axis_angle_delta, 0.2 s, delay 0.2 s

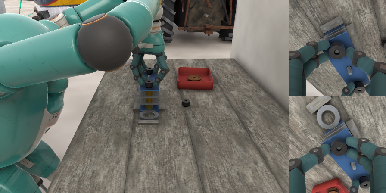R 453 -49 99, -1 4 -100, -88 48 2, 27, tips 0 -22 144, 12 22 146, -12 23 146. L 450 71 98, -1 -4 -100, 88 -48 1, 27, tips 0 22 145, 12 -22 146, -12 -21 146. Base. Camera 475 -784 385, -5 91 -42, 100 4 -2

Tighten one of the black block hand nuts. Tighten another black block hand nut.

right position: 0.0 0.1 0.0; rotation: 0.01 -0.04 1.00 53.8; gripper: 3.1; thumb: 0.0 -0.3 0.1; index: 0.0 0.2 0.1; middle: 0.0 0.0 0.0
left position: 0.0 0.1 -0.1; rotation: 0.01 0.04 1.00 54.0; gripper: 3.0; thumb: 0.0 0.1 0.0; index: 0.0 0.0 0.0; middle: 0.0 -0.1 0.0
